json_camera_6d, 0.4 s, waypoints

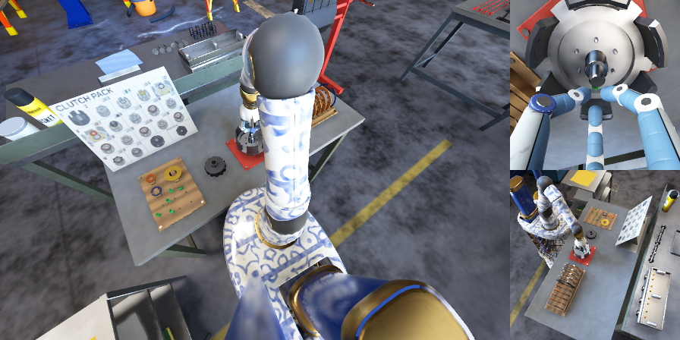R -16 -188 750, -2 34 94, -90 -41 13, 16, tips 0 -14 147, 14 8 146, -15 9 146. Base. Camera 689, 0 -47 -88
{"arm": {"position": [-0.016, -0.188, 0.750], "rotation": [-0.433, 0.845, -0.315, -0.901, -0.414, 0.130], "gripper": 0.016, "thumb": [0.000, -0.014, 0.147], "index": [0.014, 0.008, 0.146], "middle": [-0.015, 0.009, 0.146]}, "base": [0.000, 0.000, 0.000]}

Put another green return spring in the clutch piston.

{"arm": {"position": [-0.037, -0.206, 0.678], "rotation": [-0.433, 0.842, -0.323, -0.901, -0.412, 0.134], "gripper": 0.015, "thumb": [0.000, -0.015, 0.147], "index": [0.014, 0.008, 0.146], "middle": [-0.013, 0.008, 0.146]}, "base": [0.000, 0.000, 0.000]}
